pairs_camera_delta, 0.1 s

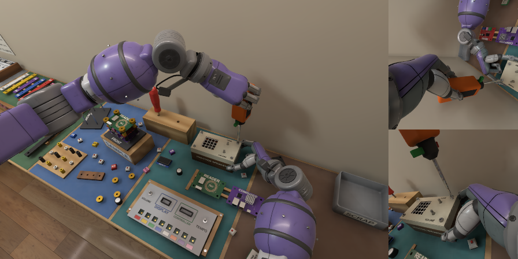R 129 89 713, -70 21 68, 37 -70 61, 74, tips 15 3 125, 24 92 126, 6 91 126, -10 43 55. L 117 -79 564, 50 7 86, -74 -49 47, 36, tips 18 -25 128, 22 -76 129, 2 -75 131, -16 -74 126. Base. Camera 630, -7 -67 -74

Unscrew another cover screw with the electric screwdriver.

R: position x=+0 y=+0 z=+0 rotation rx=-0.1 ry=-0.2 rz=+0.0 grip=-15 thumb thumb_x=+4 thumb_y=+47 thumb_z=-8 index index_x=-2 index_y=-26 index_z=-2 middle middle_x=-1 middle_y=-24 middle_z=-4 ring ring_x=+0 ring_y=+0 ring_z=+0 | L: position x=-2 y=-7 z=-11 rotation rx=+0.0 ry=+0.1 rz=+0.0 grip=-15 thumb thumb_x=-4 thumb_y=-39 thumb_z=-12 index index_x=+0 index_y=+13 index_z=-1 middle middle_x=+1 middle_y=+14 middle_z=-3 ring ring_x=+3 ring_y=+15 ring_z=-4 | base forward=+0 left=+0 turn_left=+0.0
